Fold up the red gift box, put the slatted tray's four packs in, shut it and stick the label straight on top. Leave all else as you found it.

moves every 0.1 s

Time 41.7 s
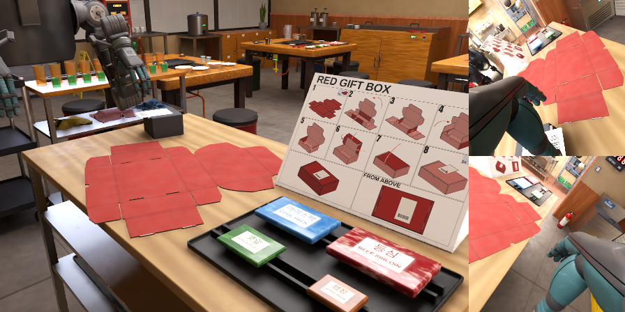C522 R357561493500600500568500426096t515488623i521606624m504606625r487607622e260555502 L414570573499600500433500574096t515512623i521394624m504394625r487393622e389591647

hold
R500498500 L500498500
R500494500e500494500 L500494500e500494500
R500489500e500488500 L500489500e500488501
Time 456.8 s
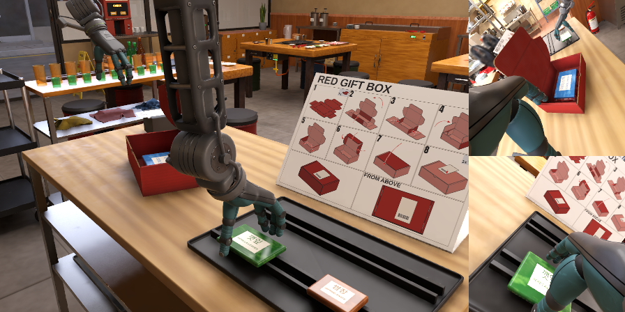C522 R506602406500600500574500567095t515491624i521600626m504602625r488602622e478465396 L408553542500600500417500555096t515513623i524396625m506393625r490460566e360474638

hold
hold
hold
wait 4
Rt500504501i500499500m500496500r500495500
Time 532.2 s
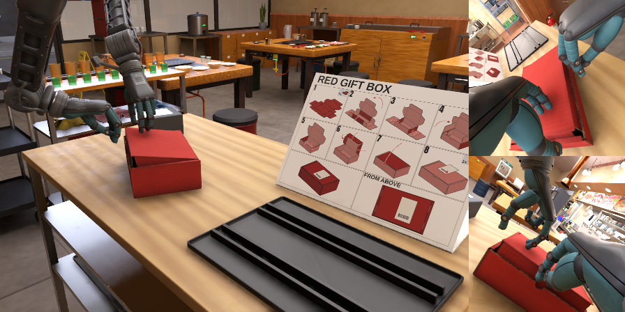C522 R421582492538592514586460533000t516555620i526547623m504549623r488551621e426476437 L430579515495600507440492579056t515489624i526418626m506418625r490460566e397479605

R505474482496488510500t499488504i497507503m500503502 L497513499
R509478486496486509500t499489504 L498512499i499501500e493506493
R512481489496486508500t499489503i501504502 L498510500e491506493
R512482489495486508500 L498509501i499500499e492505494
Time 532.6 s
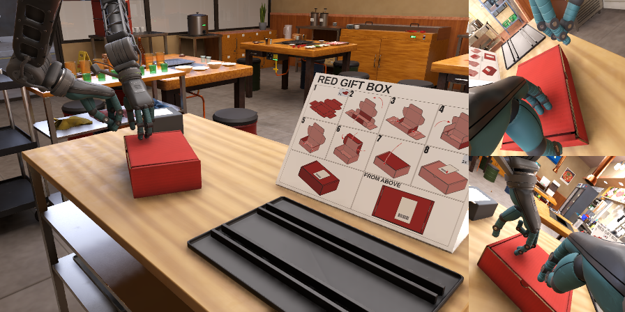C522 R423572485522597512582475551000t514556618i522549624m503550624r488551621e439466418 L429584514495600507440492579056t515489624i525419626m506418625r490460566e394481602

R509488492497490506500t498489503i501504502m500503502 L499507501i499500499e495503496
R504495497t498490503i501505502
Rt498490502i502505502m499504502 Li499499500
R499500501500500500500t497490502
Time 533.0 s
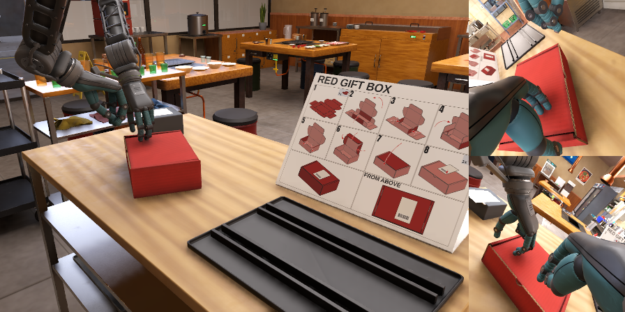C522 R425567482514598511577483561000t514554617i523549625m504549624r488551621e446463413 L429586514495600506440492580055t515489624i524419625m506418625r490460566e393482601

hold
Ri502506501 Lt500498500i499502501m500501501
R508500497498495501500t496491502 L500490502501498499500t500488500i500512501m500511501
R518500493497488502500i503507502 L499474504500496498500t500488500
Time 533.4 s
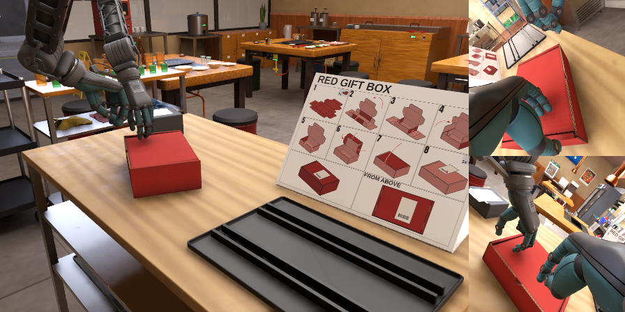C522 R426567482513599510576484563000t514553616i523547624m503548623r488551621e447462412 L429585515495600507439492579049t515485624i524422626m506421625r490460566e392482602

R525500492496484503500 L496467508499493495500t500489500i500508500m500512500
R526500491495483504500t496485504i502507503m499503503 L490473516498488492500t500497500i500505500m500506500
R525500492495483504500t495483504i500501501m500502502 L484479521497485489500t500497500
R525500492496483503500t496484503i499499500 L484480522497485488500t500498499i500504499m500502499
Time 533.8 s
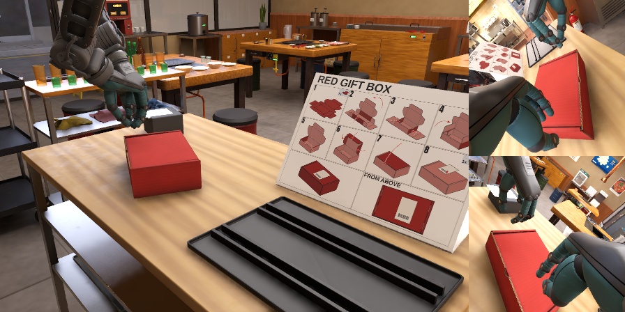C522 R438567478505600505556493582000t510538619i526555627m503551626r488551621e463457407 L425572522507600503425503566028t515475624i524433626m506432626r490460566e373480609

R525501493496483503500t499491502i498497499 L485480522498485488500t500498500i500500499m501500500e440491504
R526501494497483503500t501496502 L485480522498485488500
R526501496497483502500t502498502i498499500 L485480522497485488500
R525502496498483501500t503498501i498498499m501499499 L485481522497485488500
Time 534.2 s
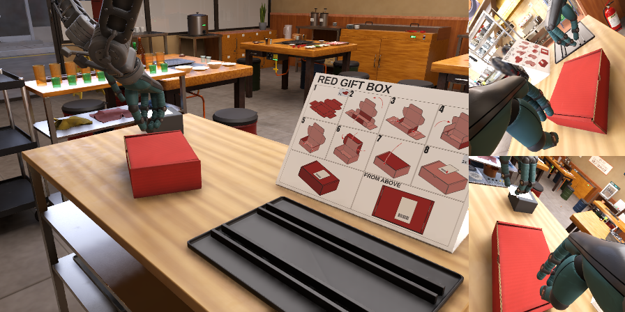C522 R448568475501600501534499594005t511532621i524553626m503551626r488551621e478451407 L420563532522598503414518548026t515474624i524432625m507433626r490460566e349475610

R525502498498482501500t503512497i498490496m501495497 L485482522498485488500m499500500
R526503500499482501500t504524491i497483492m501491495 L485483522498485488500
R525503501500482501500t505529488i497483492m501491495 L486483522497485488500e477485501
R524503501500482500500t504518493i500488495m501495498 L486484522497485488500e484487503
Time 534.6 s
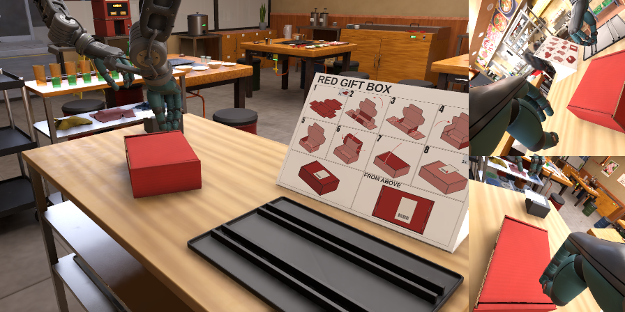C522 R457569475500600500511500599000t512541619i518547624m504547623r488551621e488447409 L415557540534594506410531530027t515474624i524432625m506433626r490460566e335468610

R525503501500483500500t504509497i503492497m501497499 L486486522498484487500
R525503502500483500500t503501500i504497500m500499500 L485487521498485488500
R518502501500487500500t502493502i505502501m499502501 L485487521497485488500
Rt501492502i501504502 L486488522497485488500
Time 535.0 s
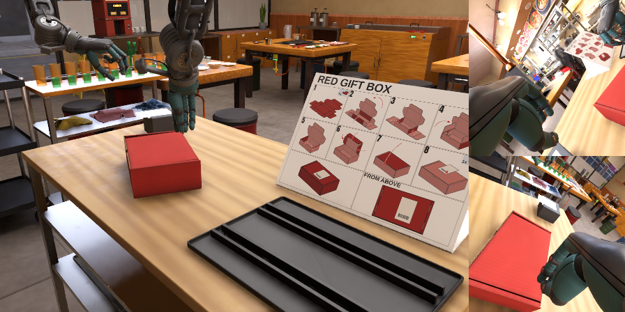C522 R467570476501600500487500599000t513539620i522547625m504548625r488551621e495444411 L410551550548587511412547508027t515474624i524432625m506433626r490460566e329464610

Rt500494501i500503501 L485489520497485488500
Rt501506499i499496499m501498499 L486490521498485489500
Rt503520493i498488495m501494497 L487489521498485489500
Rt504529487i498484491m501491495 L486489521498485489500
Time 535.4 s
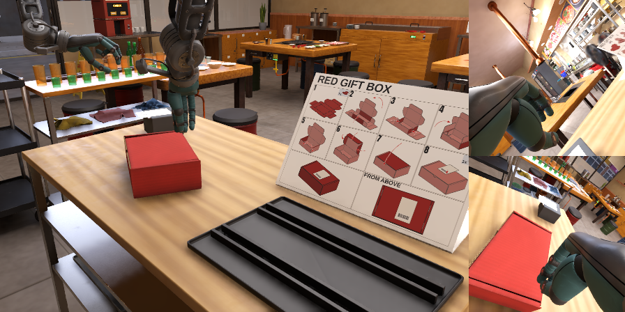C522 R467570476500600500487500599000t514541620i523546624m504547624r488551621e495444411 L403545560559578521423562485027t515474624i524432625m506433626r490460566e326462609

Rt500495503i500505502m500503501 L486489521498485488500
Rt500493504 L486490521498485488500
Rt501494503 L491493514498489492500
Rt500499501 L496497506
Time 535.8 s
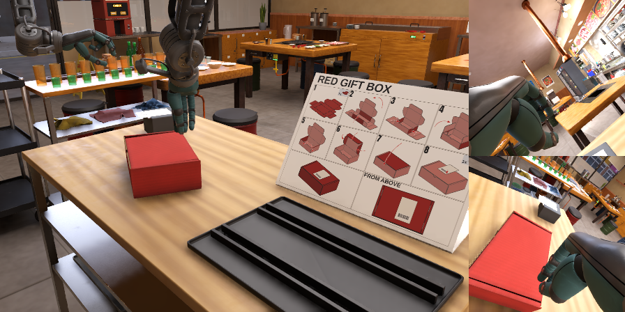C522 R467570476500600500487500599000t513536623i522550626m504550625r488551621e495444411 L399542568564571529435570470027t515474624i524432625m506433626r490460566e324462606

Rt501502500
Ri500501500
Rt501502501
L500501500
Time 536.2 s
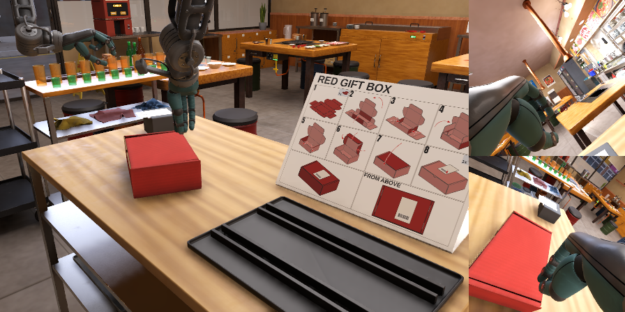C522 R467570476500600500487500599000t514538624i521548625m504550625r488551621e495444411 L399542568564571530436570470027t515474624i524432625m506433626r490460566e324462606

Rt501503501i499502500e504500501 L500504500e502505500
Rt501505500e506501500 L500507500e502508501
R501499500t501503499i500501500m500499500e506501499 L501509500e501511500
Rt501504498i500499499e506501499 L500511500e500512500
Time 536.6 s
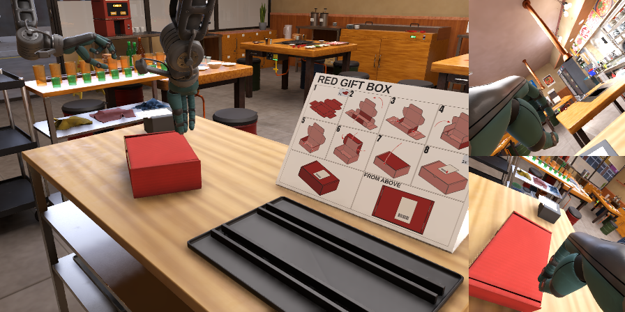C522 R467570476500600500487500599000t514539625i521548625m504550625r488551621e497445411 L399545568564571530436570470027t515474624i524432625m506433626r490460566e325465607

Ri500499500e508502499 L500514500e500515500
Rt502505499e509503499 L500517500e500518500
Re510503500 L500518500e500520499
Re511503500 L499519500e500520499
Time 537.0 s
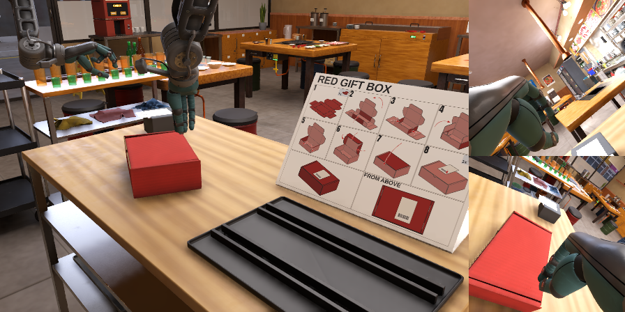C522 R467570476500600500487500599000t514540624i521550625m504550625r488551621e500446411 L399552568564571530436571470027t515474624i524432625m506433626r490460566e325472607

Rm500499499e511503501 L500521500e500521499
R500500500e510503501 L500522500e501522499
Re510503502 L500522500e501522499
Re510503503 L500521500e500522499
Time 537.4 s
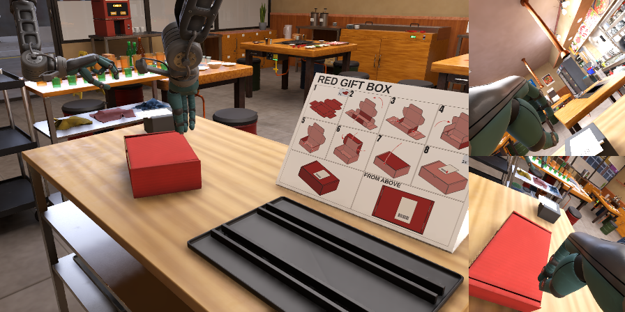C522 R467570476500600500487500599000t514540624i521550625m504549625r488551621e505447412 L399562568564571530436571470027t515474624i524432625m506433626r490460566e325481606

Re511503503 L500520500e500522499
Rt501503498e510503504 L500519500e500521500
Re509502504 L500518500e500519500
R501501501e508502504 L500516500e500517500
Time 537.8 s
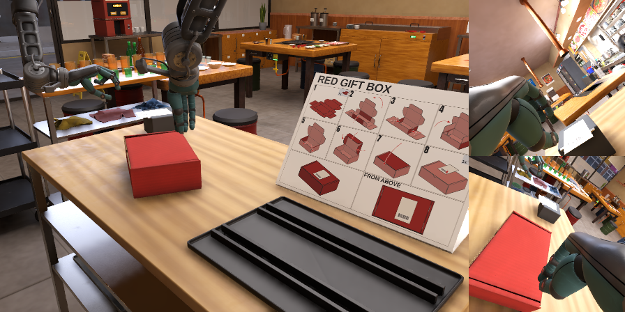C522 R467570476500600500487500599000t514540624i521550625m504549625r488551621e509448413 L399570568564571530436570470027t515474624i524432625m506433626r490460566e325490607

Ri500499499e507502504 L500513500e500515500
Re505502503 L500511500e500512500
L500508500e500509499
Rt501504499 L500505500
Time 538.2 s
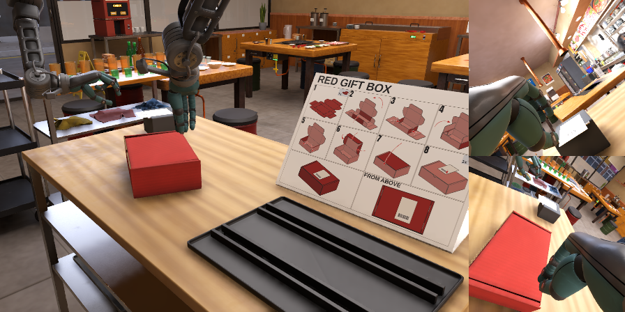C522 R467570476500600500487500599000t514539624i521548625m504549625r488551621e511449415 L399574568564571530436570470027t515474624i524432625m506433626r490460566e325495607

hold
hold
Rt501504499 L500501500
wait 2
L507513502503499493500
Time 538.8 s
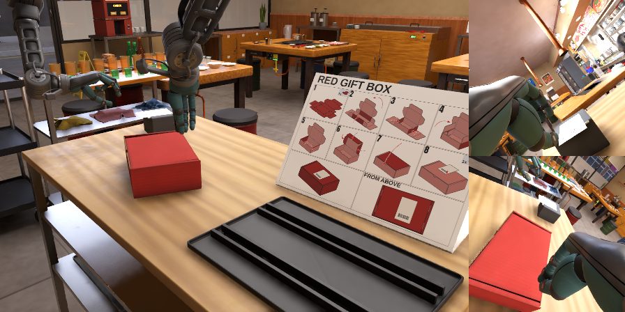C522 R467570476500600500487500599000t514539624i521548625m504549625r488551621e511449415 L399574568564571530436570470027t515474624i524432625m506433626r490460566e325495607

Ri501501500 L515526503506498487500
L520531503508498485500
L519528504507499486500
L518522507504499491500
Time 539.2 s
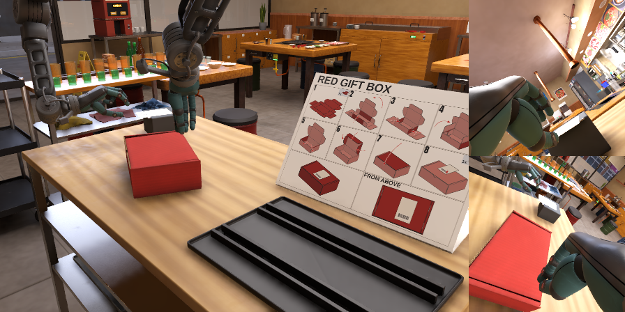C522 R467570476500600500487500599000t514539624i522548625m504549625r488551621e511449415 L406585570576554538452584476027t515474624i524432625m506433626r490460566e334509596

L519515508502499496500
L518510509
Rt501503499i500502500 L516507509
L515503509
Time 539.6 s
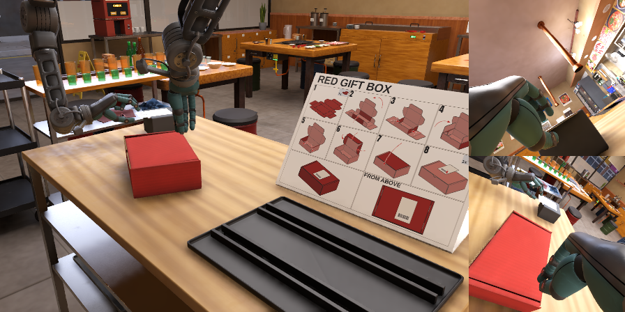C522 R467570476500600500487500599000t514539624i522548625m504549625r488551621e511449415 L414590573577550539456587477027t515474624i524432625m506433626r490460566e341513593

L514501507
L508500504
L503500501
hold
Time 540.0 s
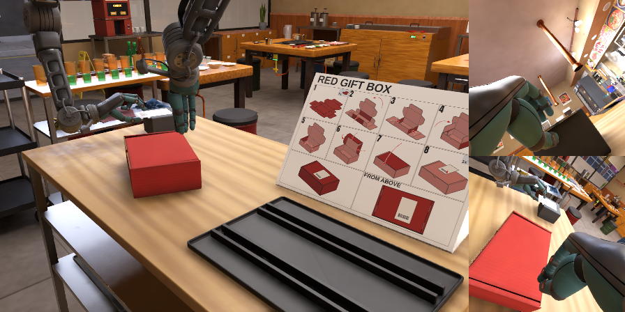C522 R467570476500600500487500599000t514539624i521548625m504549625r488551621e511449415 L417590575577550539455586477027t515474624i524432625m506433626r490460566e342513594

hold
Lt500495500i500503501m500505500
hold
Lt500495500i500505500m500506500
Lt500495500i500507500m500506500
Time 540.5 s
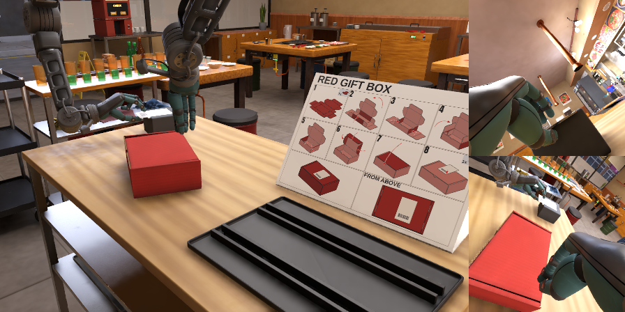C522 R467570476500600500487500599000t514539624i521548625m504549625r488551621e511449415 L417590575577550539455586477018t515469624i524436626m506438626r490460566e342513594

Lt500496500i500506500m500506500
Lt500495500i500506500m500506500
Lt500495500i500507500m500506500
Lt500495500i500506500m500506500
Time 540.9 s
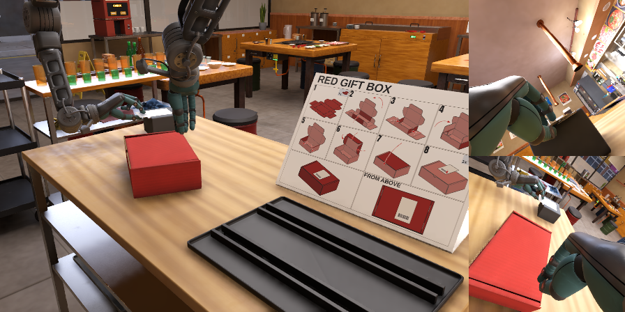C522 R467570476500600500487500599000t514539624i521548625m504549625r488551621e511449415 L417590575577550539455586477004t515464625i524443626m506445626r490460566e342513594

Lt500495500i500506500
Lt500498499i499503499m500502499
Lt501492497i498504498m500504497r500500499
Lt501487495i498506497m500507496r500500497
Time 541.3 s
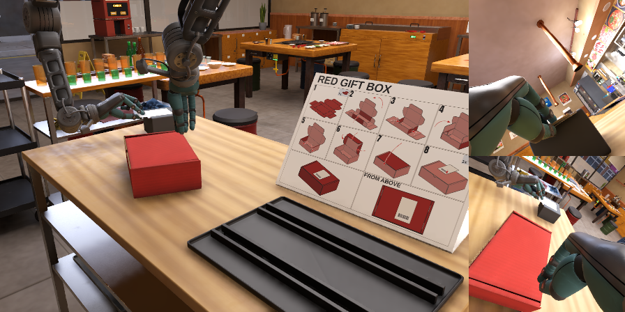C522 R467570476500600500487500599000t514539624i521548625m504549625r488551621e511449415 L417590575577550539455587477000t515463625i523448626m506447626r490460566e342513594

L498498499t501484494i499505497m500507496
L496493498i499505497r500500497
L492485496t501486495i499505497r500500497
L487477493i499504497m499505497
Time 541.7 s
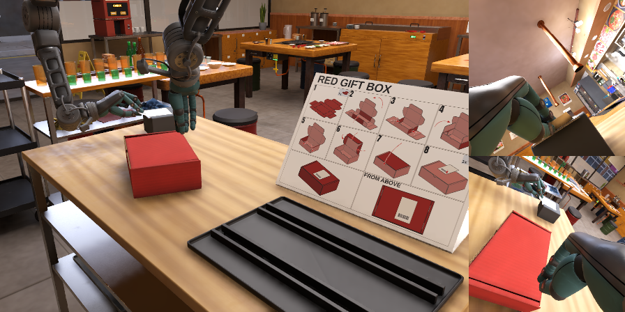C522 R468570476500600500487500599000t514539624i521548625m504549625r488551621e511449415 L417588575577550539456587477000t515460624i523450626m507449625r490460562e340512595

L487469493r500500497
L490463493
L495464485t502489496i498506497m499506497r500499497
L503472471500502500500
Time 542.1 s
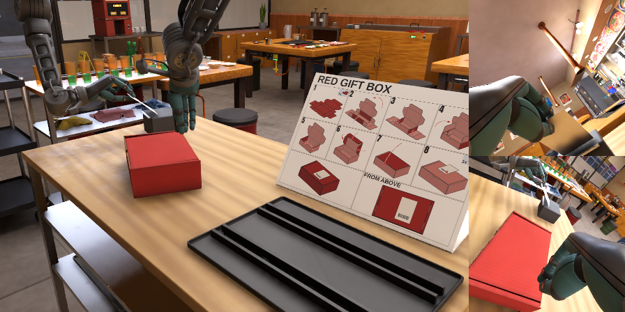C522 R467570476500600501487499599000t514539624i521548625m504549625r488551621e511449415 L412572571577551539455586477000t515459623i524448625m507448625r490459558e332504601

L512481457500503500500
L517488452500503500500r500499499
L519492450500503500500e512518478
L519494450500503500500
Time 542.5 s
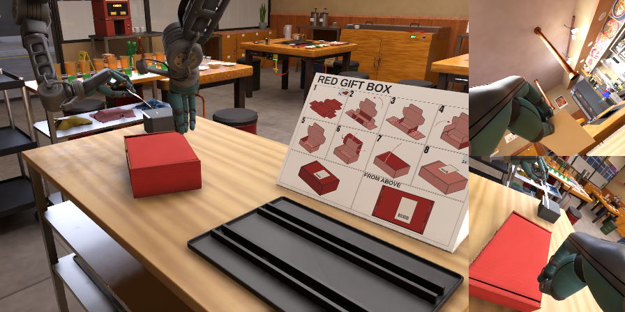C522 R467570476500600500487500599000t514539624i521548625m504549625r488551621e511449415 L418566552578551536454586479000t515459623i523448625m506448625r490458557e334509594

L519495451499503500500m499507497r500499499
L518496452499503501500
L518498453500503501500
L518500454500503500500
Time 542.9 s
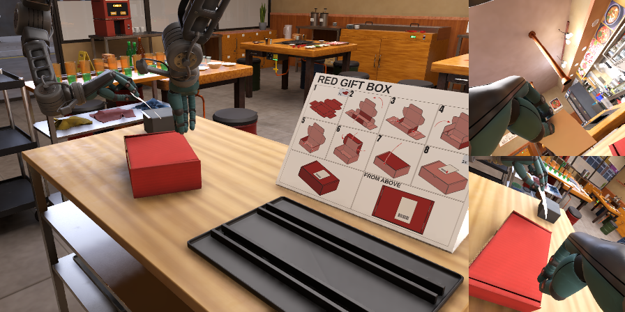C522 R467570476500600500487500599000t514539624i521548625m504549625r488551621e511449415 L425564534579552533452586480000t515459623i523448625m506448625r490457556e340516582

L517502456499503500500
L517503457499503501500
L516504458500503501500
L516505458500503501500
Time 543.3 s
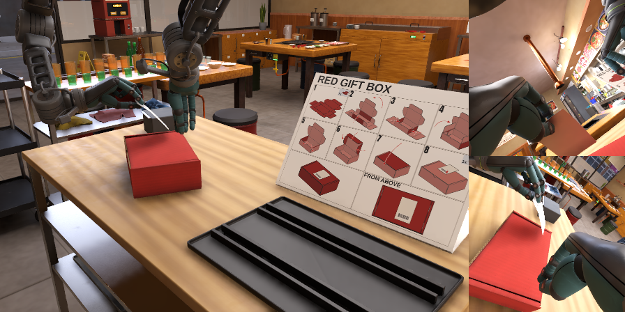C522 R467570476500600500487500599000t514539624i521548625m504549625r488551621e511449415 L433565515580552530452586482000t515459623i523448625m506448625r490457556e347520568

L516506459
L516506459499503501500
L516506458499503501500
L516506459500503501500
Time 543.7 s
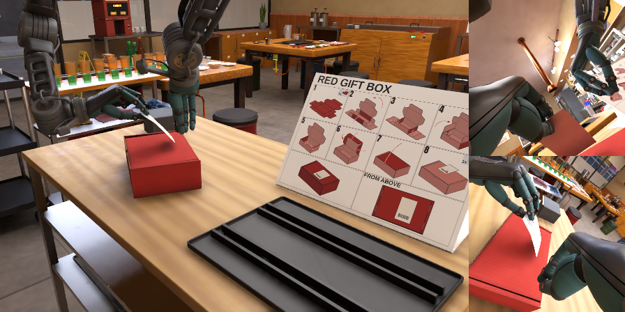C522 R467570476500600500487500599000t514539624i521548625m504549625r488551621e511449415 L440567495581553527450585483000t515459623i523448625m506448625r490457556e356522553

L513504468
L506502484
hold
hold
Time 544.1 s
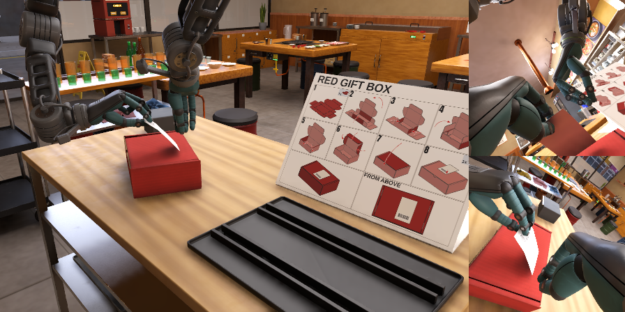C522 R467570476500600500487500599000t514539624i521548625m504549625r488551621e511449415 L444568486581553526450585484000t515459623i523448625m506448625r490457556e361521544

hold
R496503511 L503500504502499501500
R491506522 L506500507504498501500
R488507528 L506502509504498501500
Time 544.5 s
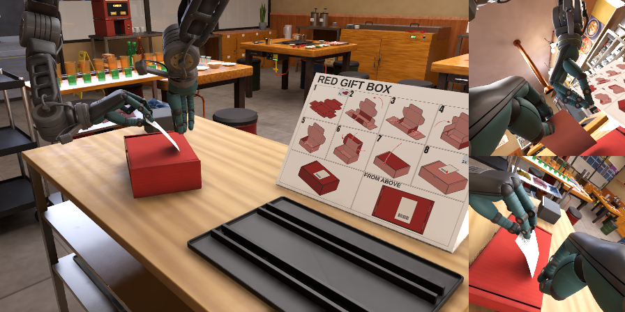C522 R466571480500600501487500599000t514539624i521548625m504549625r488551621e509453414 L445568488580553528449585486000t515459623i523448625m506448625r490457556e361521545

R489506527499500500500 L506504507503498501500
R489506527499499500500 L504507504502498501500
R490507527 L502509501501499501500e502498493
R491510523 L497511498499500503500e495497492
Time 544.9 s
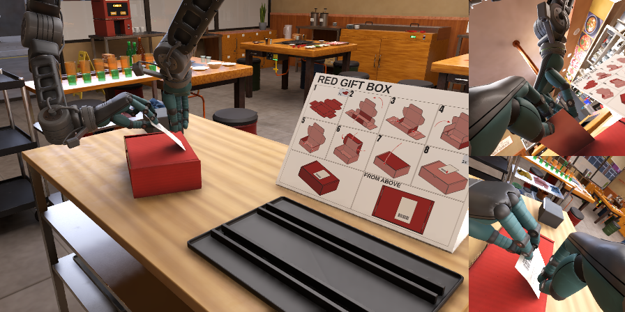C522 R461574492500600500486500599000t514539624i521548625m504549625r488551621e505465413 L447571490579553532448585487000t515459623i523448625m506448625r490457556e363521544

R492512519 L492513497498500506500e491497493
R495515512 L490515497497500508500
R498517506 L490516497497500509500
R499518501 L491516497497500509500
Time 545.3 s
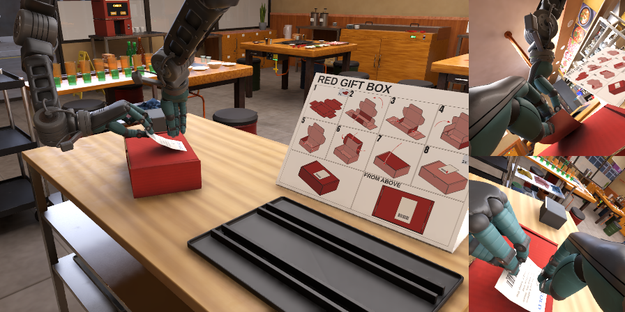C522 R459579498500600500486500599000t514539624i521548625m504549625r488551621e501475414 L443577489574561530441579485000t515459623i523448625m506448625r490457556e360520541

R500517500 L492515497498500508500
R500513500 L495510499499500505500
R500510500
R500508499
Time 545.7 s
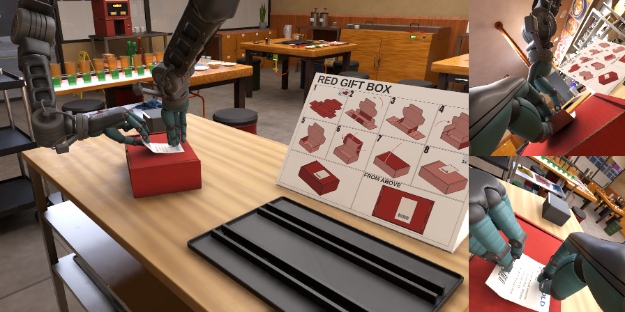C522 R459586498500600500486500599000t514539624i521548625m504549625r488551621e499479415 L440582488568568528434573483000t515459623i523448625m506448625r490457556e359519541

R500507500
hold
R501504500t502515494i500495497m500497498
Rt504527487i498488493m501493496 Lt501490496i499506498
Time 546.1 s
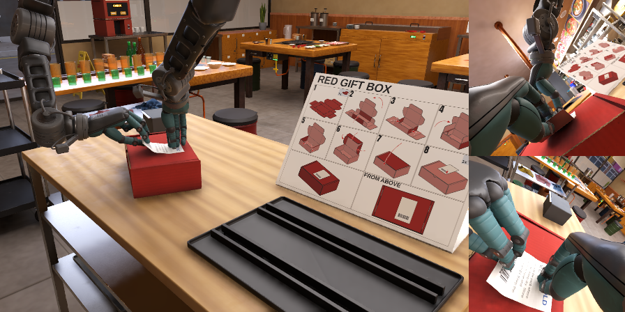C522 R459587497500600500486500599000t514539624i521548625m504549624r488551621e499479415 L440582487568568528434573483000t515459623i523448625m506448625r490457556e359519541

Rt505533483i498485492m501492496
Ri498485491 Lt501492497i499505498m500505497
L500500500t500497499i500501499m500502499
R501503500 Lt500501500i500499500m500499500
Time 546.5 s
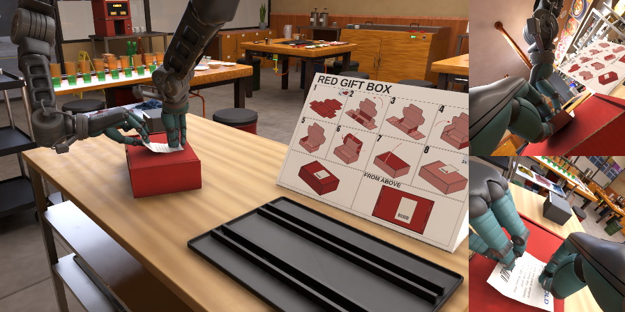C522 R458587498500600500486500599000t512544622i520548624m504549624r488551621e498479415 L440582487568568528434573483000t515459623i524447625m506448625r490457556e359519541

Rt507529485i499483491 Lt500503500i500497500m500496500
Lt500505500i500495500m500494500
Lt500514500i500488500m500486500r500502504
Rt506526485i498484492m500492496 Lt500515500i500489500m500489500r500501505
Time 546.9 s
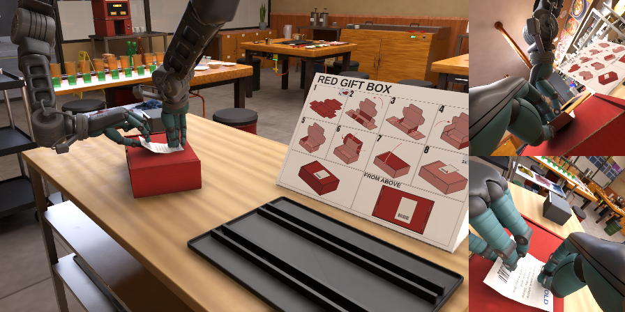C522 R458587498500600500486500599000t513546622i522548624m504549624r488551621e498480415 L440582487568568528434573483010t515466624i524441625m506441625r490458557e359519541

Rt504519490i498489495m500495498 Lt500514500r500501505
Rt503511494i500493497m500497499 Lt500510500r500501506
Rt502503498i500498499m500500501
Rt500496500i499503501m499502501 L496500499r500501504
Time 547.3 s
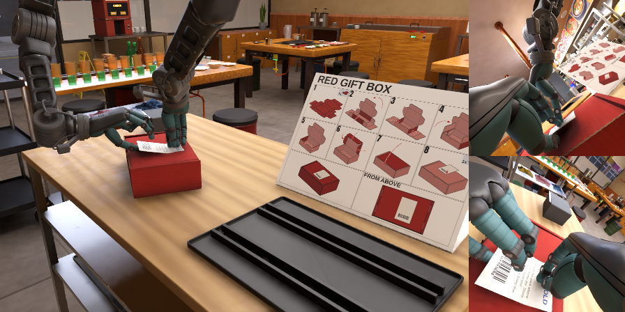C522 R459587498500600500486500599000t513544622i523547624m503548624r488551621e498480415 L441582488568568528434573483030t516478624i524434625m506434625r490459564e359519541

L488499496t499502500
Ri500502501 L479497495t499494501
Rm500502502 L472492496t499493500
R500504499 L467486499t500493500
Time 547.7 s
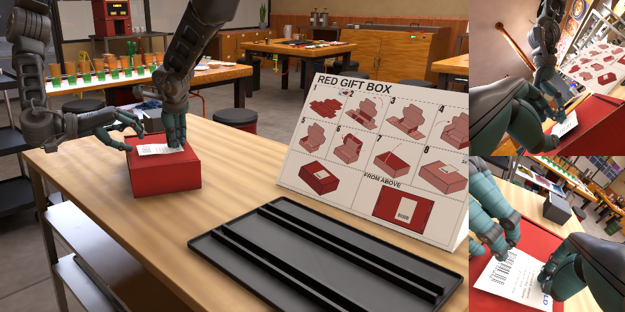C522 R458587498500600500486500599000t513541622i522548625m503549624r488551621e498480415 L433581486568568528434573483027t515476624i524434625m506434625r490460566e354518541

R492504497 L464479504
R482504493e487505494 L461474508
R474504491e483506493 L461472515500500500500
R473504490m500502501 L464472520
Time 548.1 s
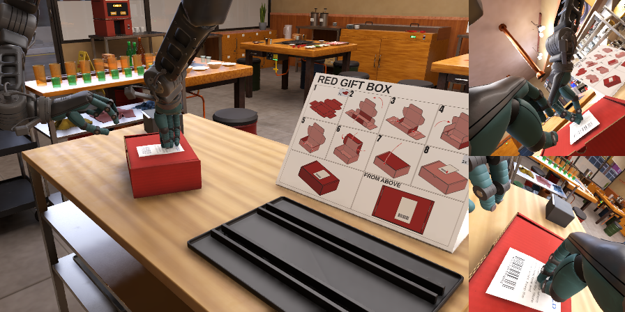C522 R453587496500600500486500599000t513541622i522548625m503549625r488551621e495481413 L418570489567568528433573483024t515473624i524434625m506434625r490460566e340516550

R474504490 L472475529
R474504490 L477478537
R475503490 L480479541
R478503492 L482481539
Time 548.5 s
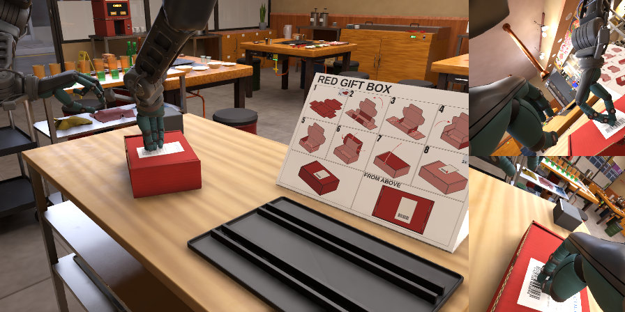C522 R444588493501600500486500599000t513541622i522549625m503549624r488551621e489482411 L408561502568568528433573483024t515473624i524434625m506434625r490460566e328511567

R494502497 L489488524
R512502503t501501500 L497496509
R525502506
R528502507m500500501
